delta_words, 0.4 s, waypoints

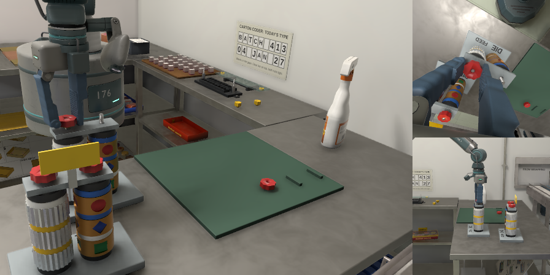R -238 281 687, 0 100 0, 72 0 69, 32. Camera 477, 3 41 91, 100 -7 0

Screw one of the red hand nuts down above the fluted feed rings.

R right 4 down 4 near 13 cw 55 close 11
